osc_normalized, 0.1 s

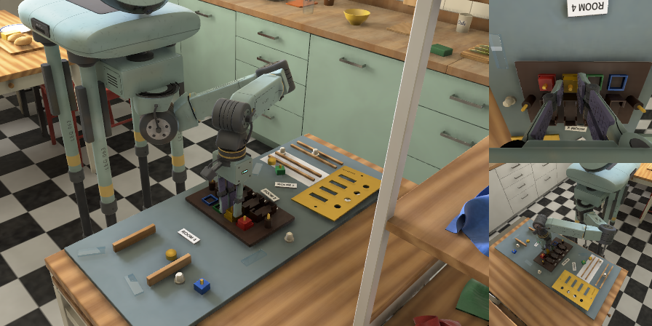R 618 -54 59, 1 0 -100, -100 0 -1, 23. Base. Camera 1330 -679 770, -62 58 -53, 67 74 1

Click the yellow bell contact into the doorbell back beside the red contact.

[0.000, 0.000, 0.000, 0.000, 0.000, 0.000, 0.78, 0.000, 0.000, 0.000]
